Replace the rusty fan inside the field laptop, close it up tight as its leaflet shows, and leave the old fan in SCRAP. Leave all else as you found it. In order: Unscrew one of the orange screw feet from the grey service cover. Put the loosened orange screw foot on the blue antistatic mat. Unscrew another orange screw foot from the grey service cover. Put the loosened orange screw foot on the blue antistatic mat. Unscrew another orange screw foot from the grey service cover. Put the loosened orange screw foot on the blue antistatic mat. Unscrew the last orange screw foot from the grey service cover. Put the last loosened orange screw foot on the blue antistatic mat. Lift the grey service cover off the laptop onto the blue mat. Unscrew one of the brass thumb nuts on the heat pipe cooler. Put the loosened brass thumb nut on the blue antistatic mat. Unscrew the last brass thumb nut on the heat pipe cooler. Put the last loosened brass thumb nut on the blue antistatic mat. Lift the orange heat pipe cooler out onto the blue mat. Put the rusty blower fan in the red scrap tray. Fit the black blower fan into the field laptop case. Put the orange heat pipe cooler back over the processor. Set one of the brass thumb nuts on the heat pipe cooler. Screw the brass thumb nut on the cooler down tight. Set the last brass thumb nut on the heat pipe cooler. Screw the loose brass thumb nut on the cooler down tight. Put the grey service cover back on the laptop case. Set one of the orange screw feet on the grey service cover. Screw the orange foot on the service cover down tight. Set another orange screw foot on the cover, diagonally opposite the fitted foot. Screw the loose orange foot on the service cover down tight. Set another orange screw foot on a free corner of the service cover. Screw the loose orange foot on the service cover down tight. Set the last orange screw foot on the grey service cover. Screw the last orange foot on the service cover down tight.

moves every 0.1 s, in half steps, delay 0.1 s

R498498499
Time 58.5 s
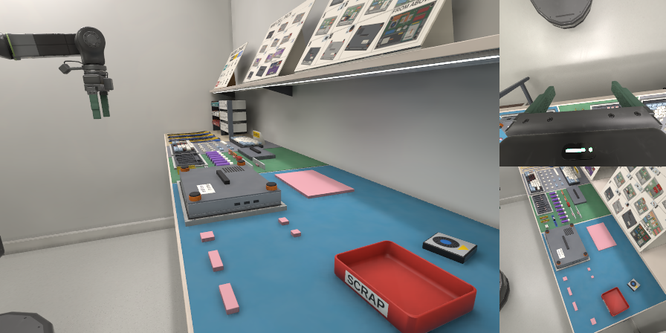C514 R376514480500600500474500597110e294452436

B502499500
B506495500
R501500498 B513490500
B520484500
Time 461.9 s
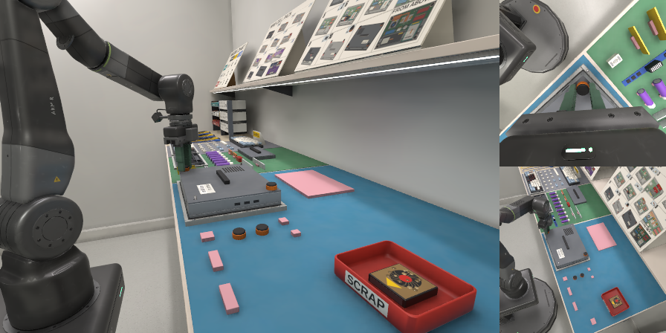C514 R449552449500600500554500584025e402449384

R501500498500622500500
R501500498500624500500
R501500498500624500500
R501500498500614500500
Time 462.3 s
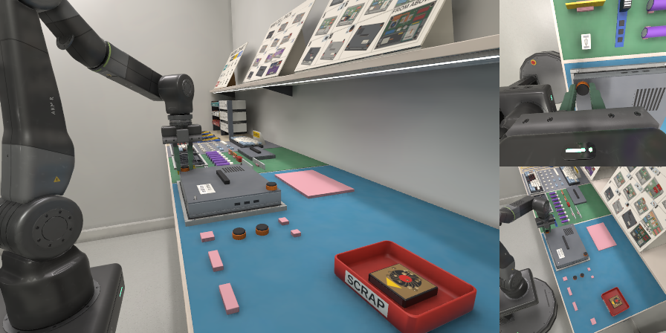C514 R449552449500600500600500510025e401449383

R501500498500572500500
hold
R501500498500504500500
hold
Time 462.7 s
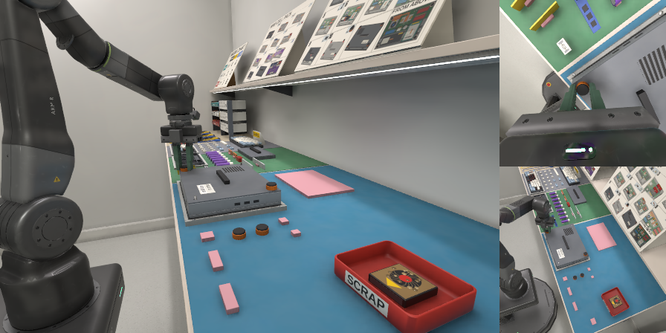C514 R449552449500600500598500478025e401449383

R501500498500500500510
R501500498500494500506
R501500498500482500500
R500500500500442500500
R500500500500402500500
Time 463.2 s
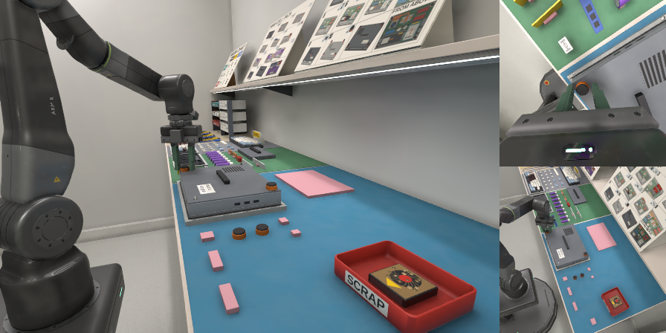C514 R449553449500600500600500497035e402449384

R500498500500382500500
R501498498500378500500
R499498497500378500500
R499500497500378500500
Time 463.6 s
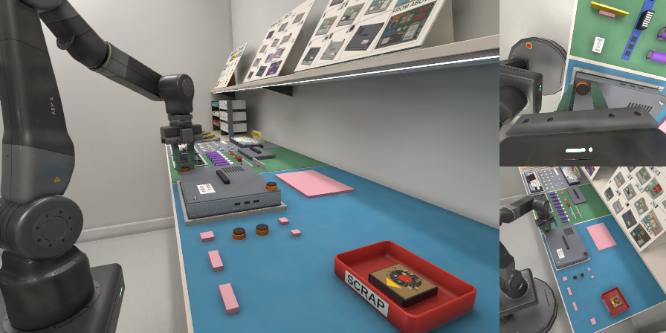C514 R449552449500600500566500575031e401449383

R500500500500378500500
R500500500500378500500
R501498498500378500500
R501498498500378500500
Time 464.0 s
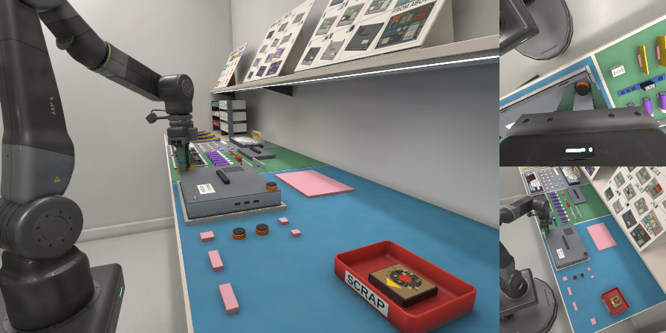C514 R449552449500600500482500598031e401449383

R501500498499378502500
R500500500499378502500
R500500500500378500500
R499498497500378500500
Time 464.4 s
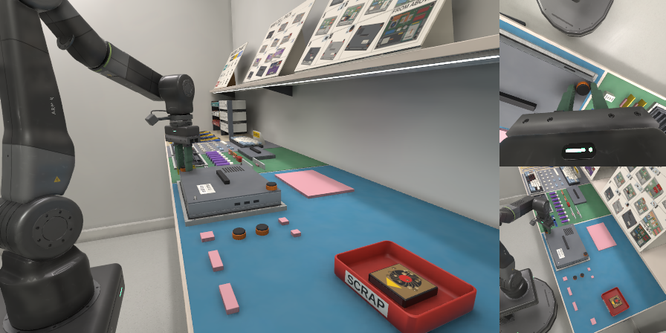C514 R449552449500600500412500548031e402449384

R499498497500378500500
R500500500500378500500
R500500500500378500500
R501500498500378500500
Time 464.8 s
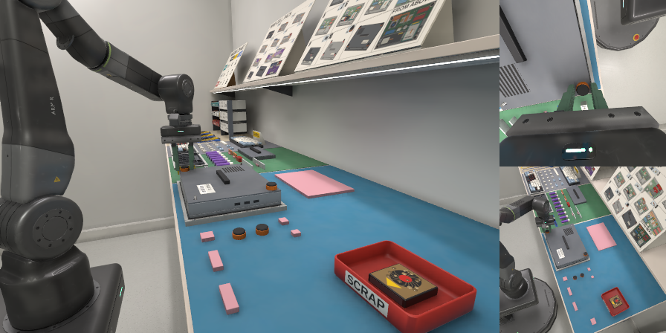C514 R449552449500600500408500461031e402449384

R501498498502378501500
R501498498502378501500
R500498500500378500500
R500500500500378500500
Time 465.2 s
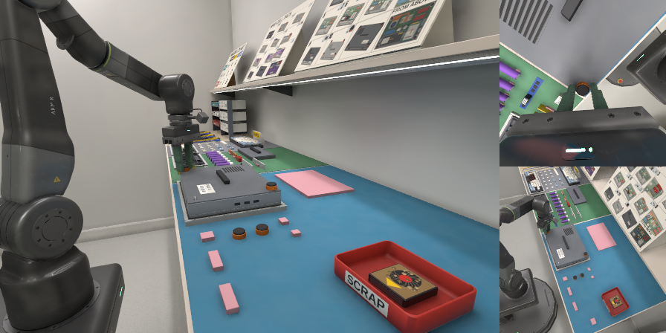C514 R449552449500600500473500404031e402449383

R500500500500378500500
R501500498500388500500
R499500497500428500500
hold
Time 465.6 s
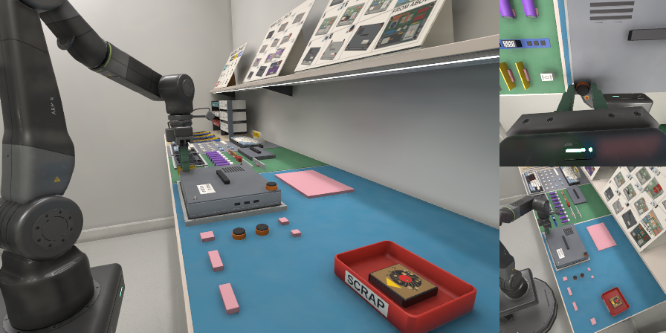C514 R449552449500600499546500411031e402449384

hold
R501498498502500501500
hold
hold
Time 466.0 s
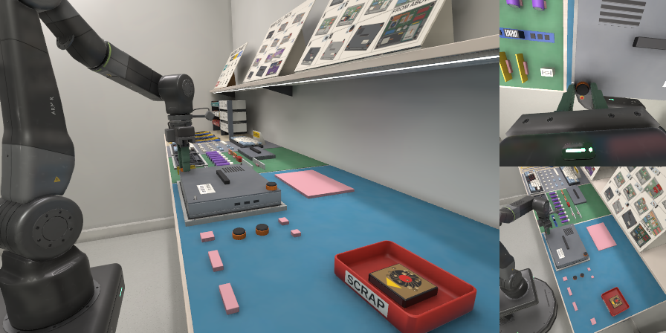C514 R449552449499600500548500412031e401449383

R500500500501506498485
R500500500501520498500
R501500498500558500500
R501500498499598502500
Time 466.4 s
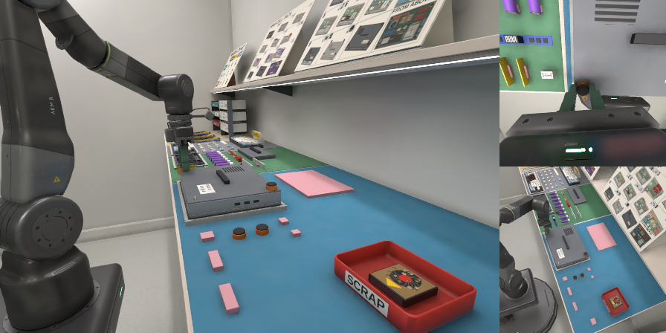C514 R449552449500600501529500404024e401449383

R501500498500618500500
R501500498500622500500
R501500498500622500500
R501500498500622500500
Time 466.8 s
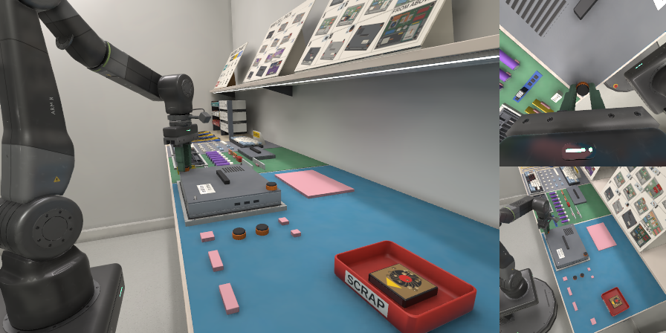C514 R449552449500600500445500416024e401449383

R501498498500622500500
R501498498500622500500
R501498498500622500500
R501498498500622500500
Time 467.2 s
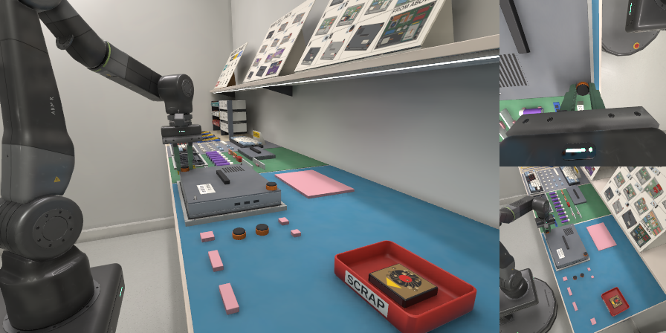C514 R449552449500600500400500490024e401449383

R501498498500622500500
R501498498500622500500
R501498498500622500500
R501498498500622500500
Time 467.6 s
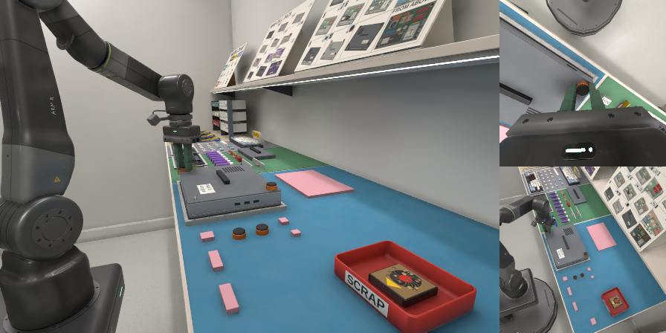C514 R449553449500600500430500571024e402449384

R501498498500624500500
R501498498501626498500
R501498498501626498500
R501498498500624500500
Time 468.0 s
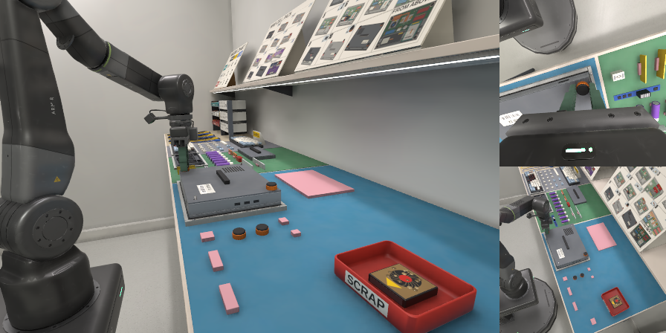C514 R449552449500600500511500599026e401449383

R501500498502624501500
R501500498500624500500
R498500499500626500500
R498500499500626500500
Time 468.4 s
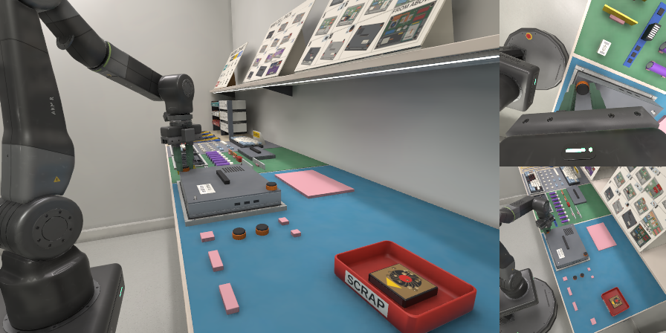C514 R449552449500600500585500553025e402449384

R500500500500624500500
R501498498500616500500
R501498498501574498500
R501498498501530498500
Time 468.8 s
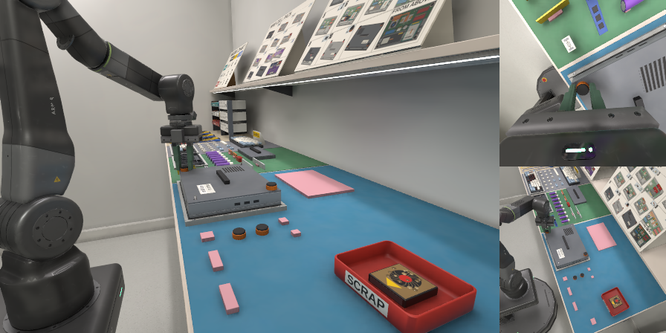C514 R449552449500600500598500481025e401449383

R500500500500508500500
hold
R500500500500502500512
hold
hold
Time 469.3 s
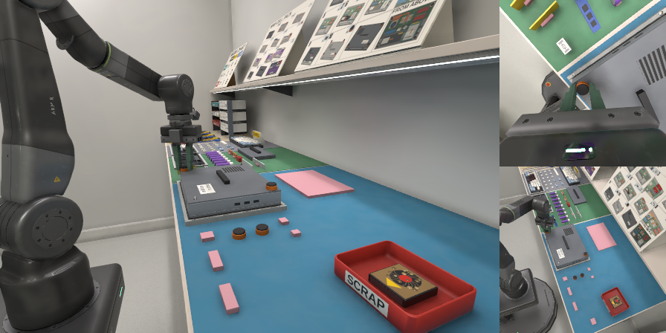C514 R449552449500600500598500479025e401449384

hold
hold
R501498498
R501496498500496500500
R501482496500476500500
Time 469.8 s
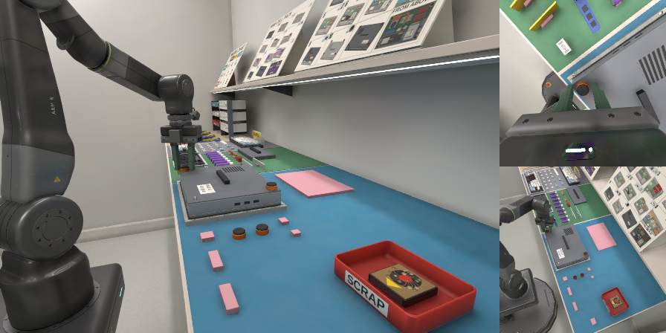C514 R449552449500600500598500478037e401449384

R504470489500454500500
R517472466502440501500
R532484439500432500500
R545494414500430500500
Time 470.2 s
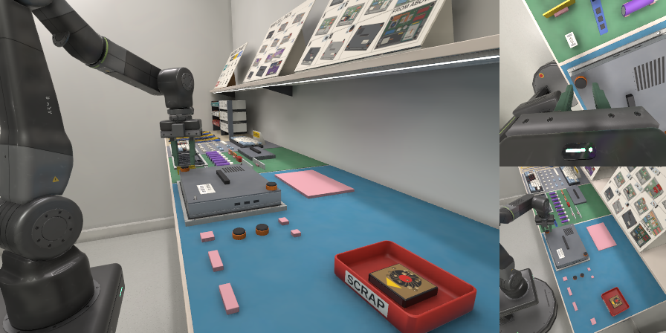C514 R451548445500600500599500513037e400449378

R553498400500428500500
R555500392500428500500
R555502392498428499500
R557504393498428499500
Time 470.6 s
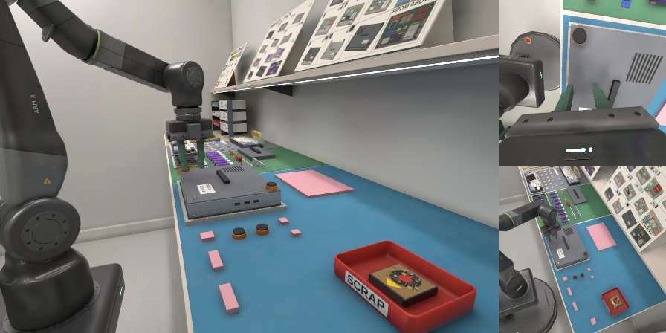C514 R462547424500600501579500561037e397448371

R557504393498428499500
R557502393498428499500
R555502392498428499500
R557502393498428499500
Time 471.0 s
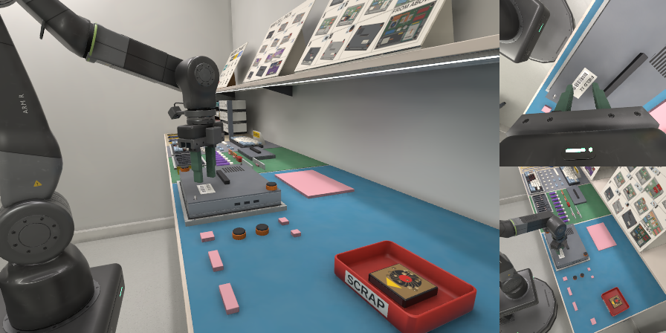C514 R474548401500600501538499593037e398448371

R557502395498428499500
R552502402498428499500
R547506411499428497500
R542512424499430497500
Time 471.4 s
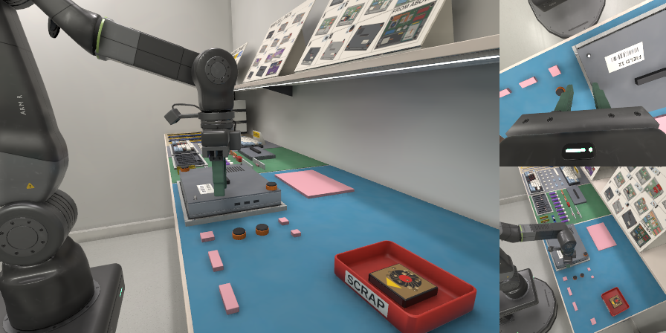C514 R486548380499600501486499599037e404449372

R535520438498430499500
R523530459498430499500
R513536477498438499500
R503532491498462499500
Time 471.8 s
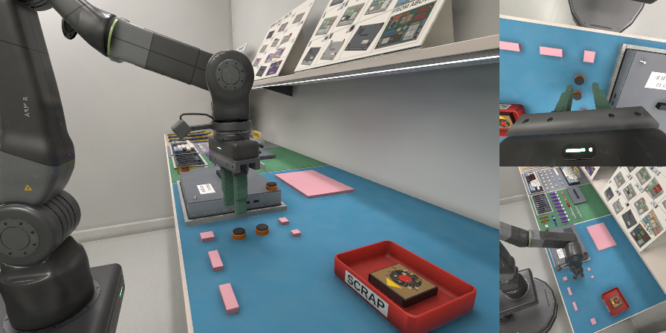C514 R492553368500600501439499579037e412450373

R501522498
R500510500
hold
R498500499
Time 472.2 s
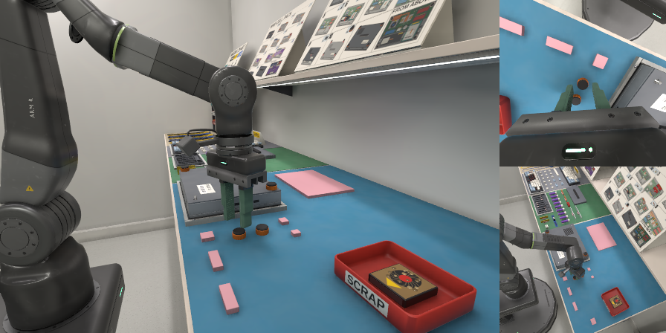C514 R492558368500600500431500572037e414450373

hold
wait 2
R499500502
hold
R499498502
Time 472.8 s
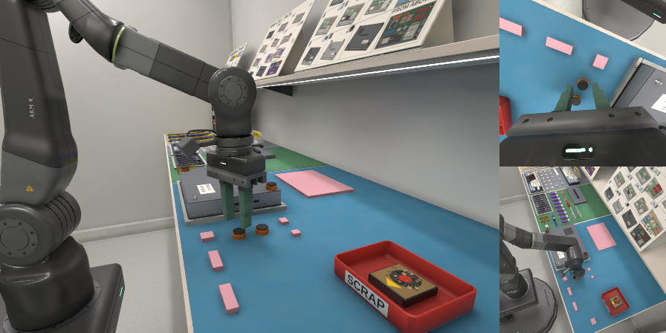C514 R492558368500600500431500572037e414450373

hold
hold
hold
R500510500
R499520502
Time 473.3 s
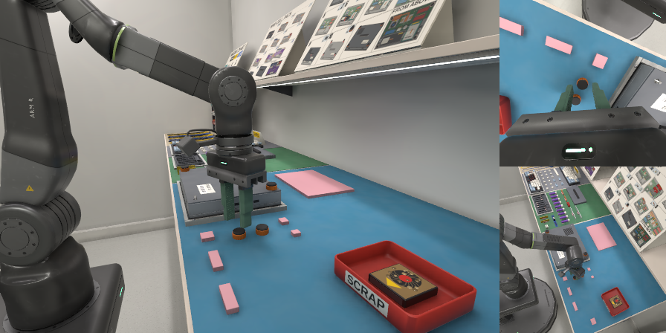C514 R492558368500600500431500572037e414450373

R499526502
R500524500
R500520500
R500512500
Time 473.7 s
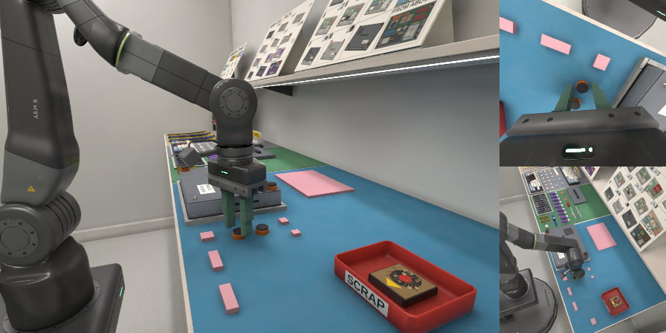C514 R492563368500600500431500572037e418451373

R500506500
hold
hold
hold
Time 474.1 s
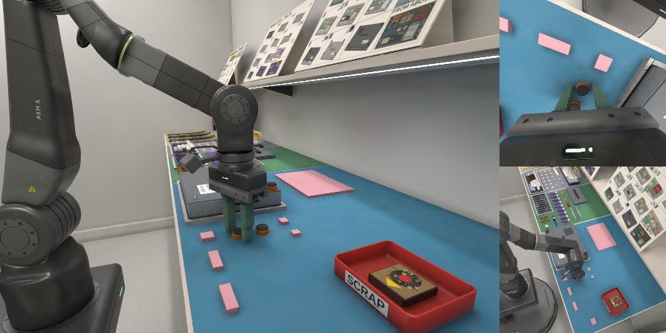C514 R493564368500600500431500572037e418451374

R497498501500498500484
hold
hold
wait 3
R500490500500490500500
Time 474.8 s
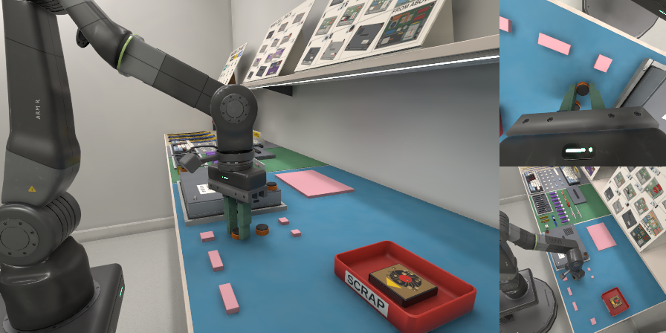C514 R492564368500600500430500572024e418451374

R499472502500470500500
R498452512501450498500
R498436529500436500500
R499438557500430500500
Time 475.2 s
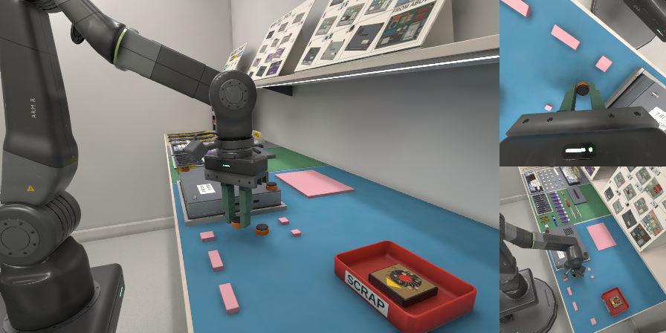C514 R492555371500600500411500545024e413450373

R497454590500428500500
R496472613500426500500
R496486624502426501500
R497492626502426501500
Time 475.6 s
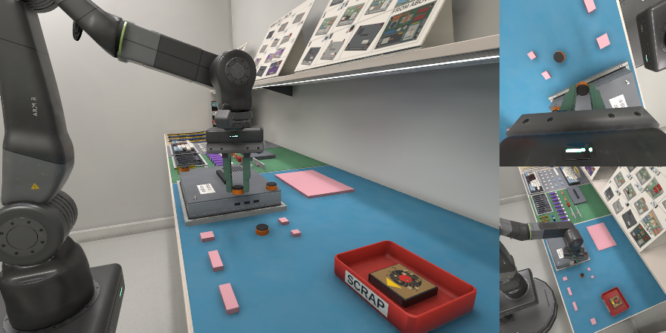C514 R492548393500600499400500493024e410449376

R497494626502428501500
R497494626502428501500
R497492626502426501500
R497492626502426501500
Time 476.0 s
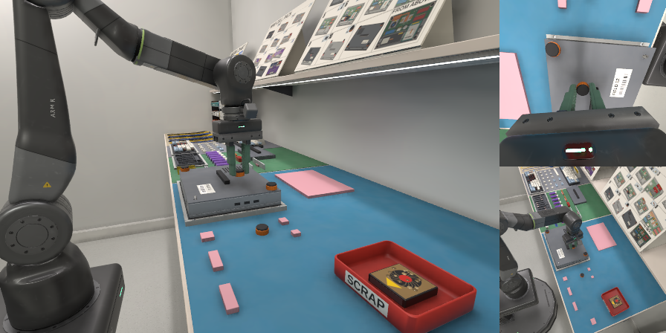C514 R491546420500600499418500442024e415451384

R498494625503428499500
R497494620503428499500
R496494611500426500500
R498496601500426500500
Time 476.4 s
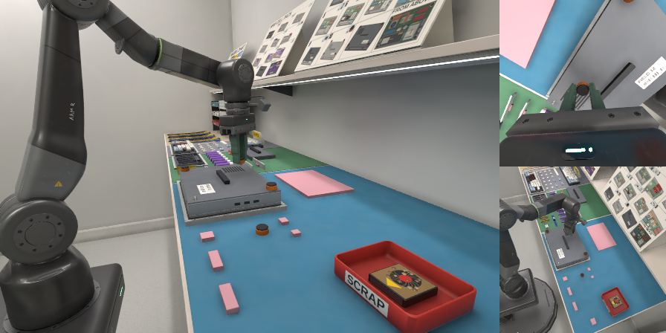C514 R491545445500600499460500408024e420454395

R499498587502426501500
R499502570502428501500
R498508552502430501500
R499514533502446501500
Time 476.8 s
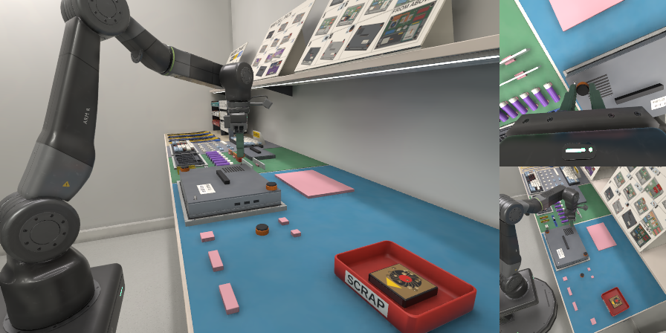C514 R491546461500600500513500401024e424458405

R497516514502474501500
R497514501
R499506497501500498500
hold
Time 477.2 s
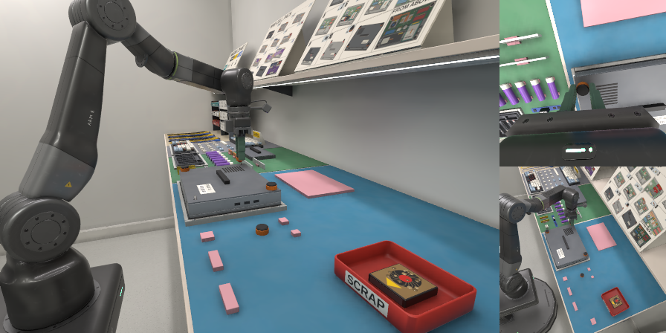C514 R490549463500600500524500403024e424459406

hold
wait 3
R499498496
hold
hold
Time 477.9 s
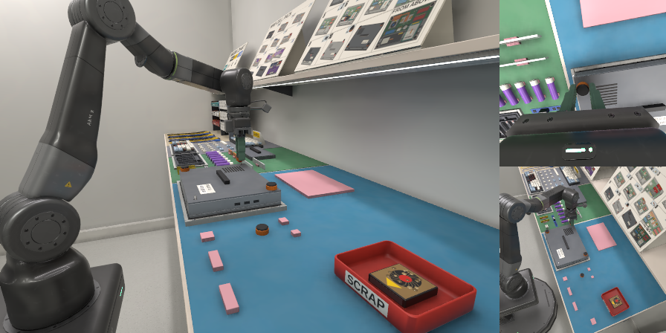C514 R491549463500600500524500403024e424458406

hold
R499506497
R499514497
R499514497
R499508497
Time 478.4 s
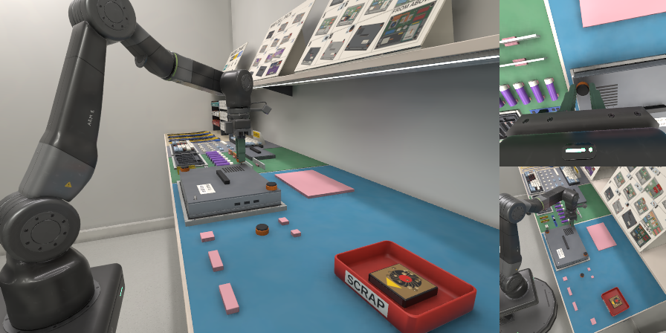C514 R491551463500600500524500403025e425459407

R499506497
hold
R499500497
hold
hold
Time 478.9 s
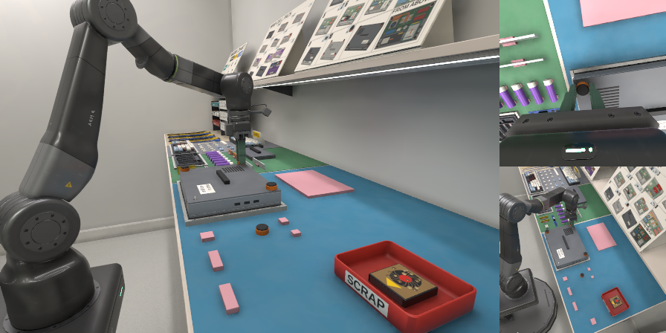C514 R491551463500600500524500403024e425459407

R499502497500506500500
R499502497500520500500
R499504497499558502500
R499504497499598502500
R499504497500618500500
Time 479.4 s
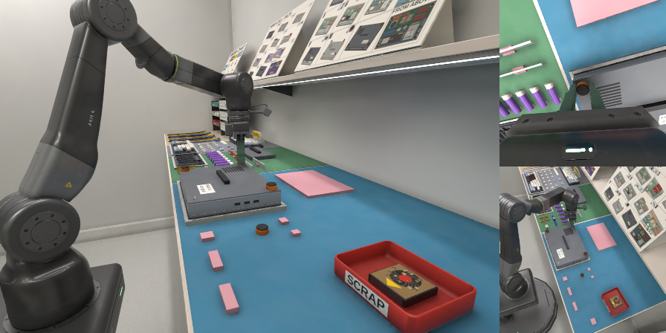C514 R491551463500600500495500400024e425459407

R499502497498622499500
R499502497500624500500
R499502497500624500500
R499502497500624500500
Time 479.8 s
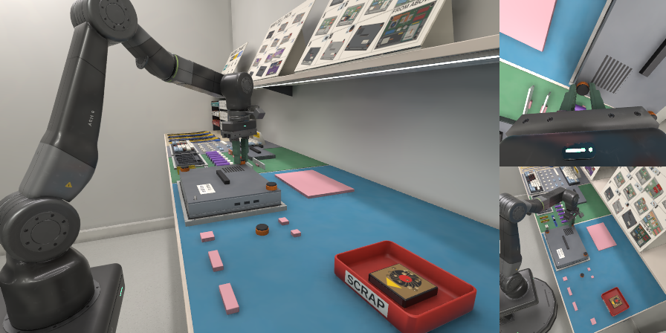C514 R491551463500600500419501441024e425459407

R499502497500624500500
R499502497500624500500
R499502496500622500500
R499502496500622500500
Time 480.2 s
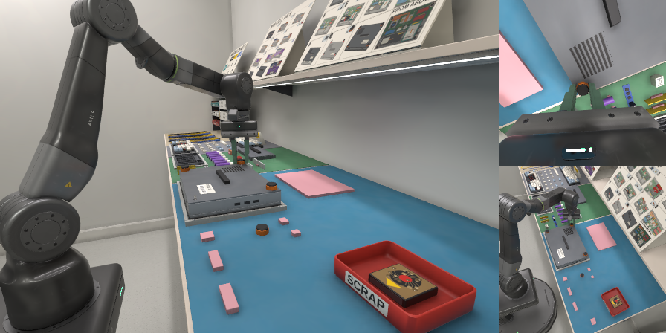C514 R491552463500600500403500526024e425459407

R499502496500624500500
R499502497500624500500
R499502497500624500500
R499502497500624500500
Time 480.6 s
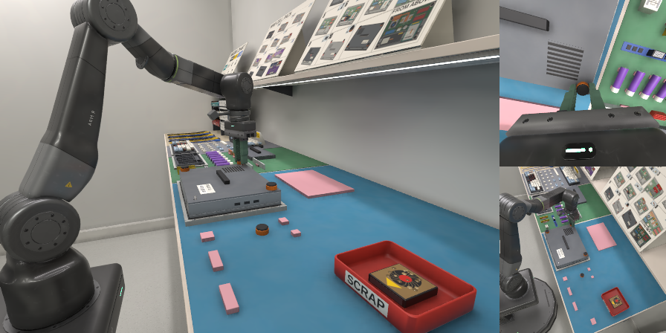C514 R490552463500600500460500592024e425459407

R499502497500624500500
R499502496500622500500
R499500496500622500500
R499500497500624500500
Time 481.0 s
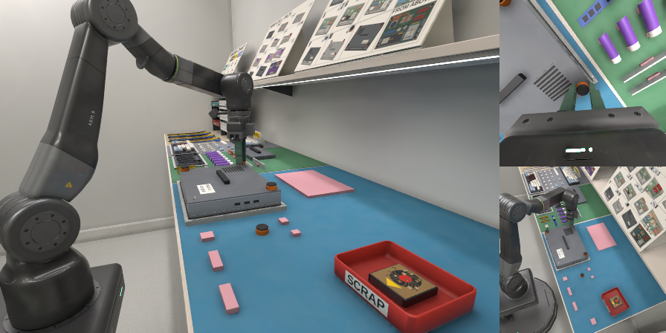C514 R490552463500600500546500589024e425459407

R499500497500624500500
R499500497500624500500
R499500497500624500500
R499500497500624500500
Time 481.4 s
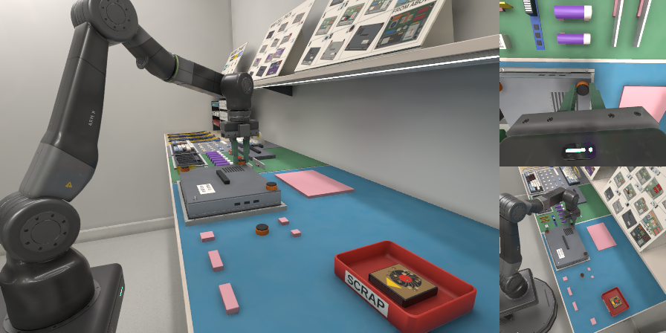C514 R491552463500600500598500519024e425459407

R499500497500614500500
R499500497500574500500
hold
hold
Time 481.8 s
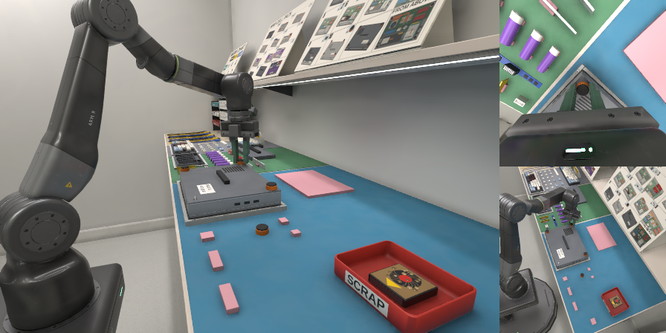C514 R491552463500600500589500455024e425459407

hold
R499500497500494500510
R499500497500482500507
R499500497500442500500
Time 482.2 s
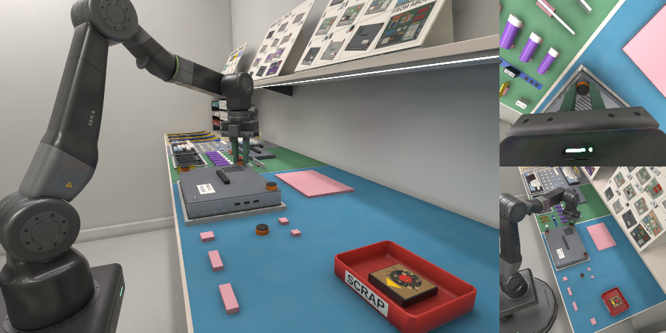C514 R491552463500600500592500460024e425459407

R499500497500402500500
R499498497500382500500
R499496497500378500500
R499496497500378500500
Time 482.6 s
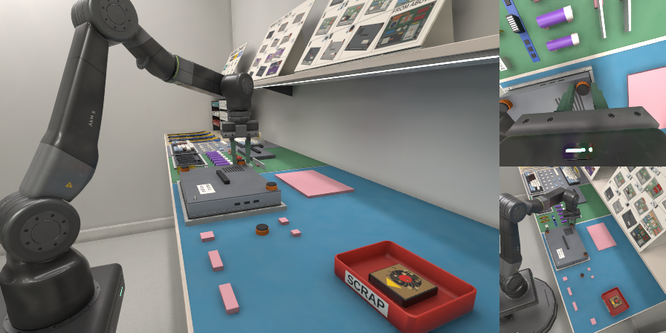C514 R491552463500600500593500537031e425459407

R499498497500378500500
R499498497500378500500
R498498499500378500500
R498498499500378500500
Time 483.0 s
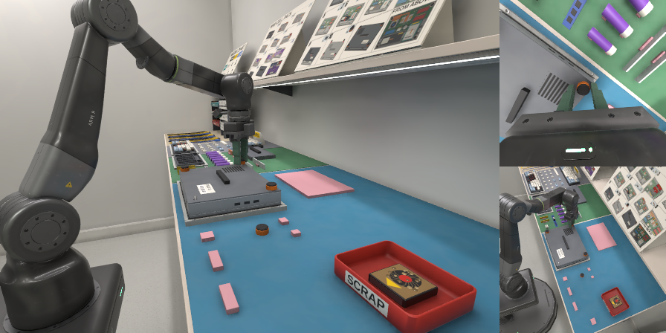C514 R490552463500600500529500596031e425459407

R501498498500378500500
R501498498500378500500
R499498497500378500500
R499498497500378500500
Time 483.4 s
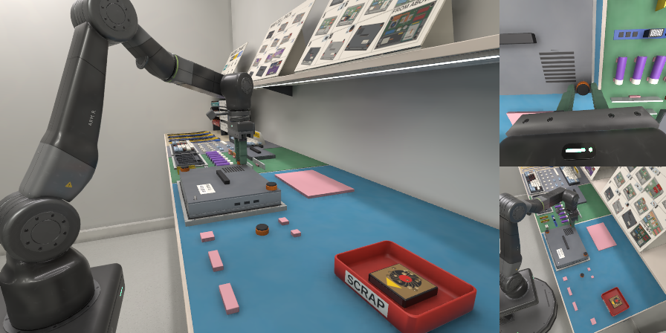C514 R491552463500600500443501583031e425459407

R499498497500378500500
R499498497499378502500
R499498497499378502500
R499500497500378500500
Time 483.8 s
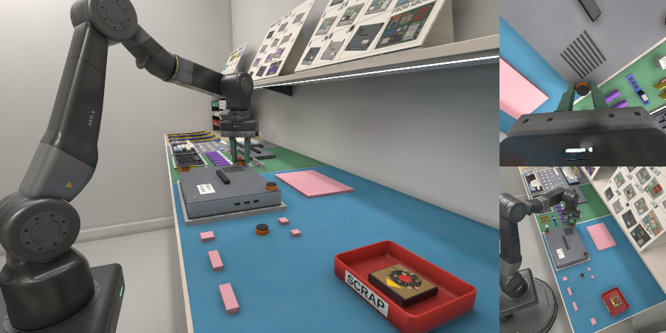C514 R491552463500600500400500507031e425459407

R498500499500378500500
R498498499500378500500
R501498498500378500500
R499498497502378501500
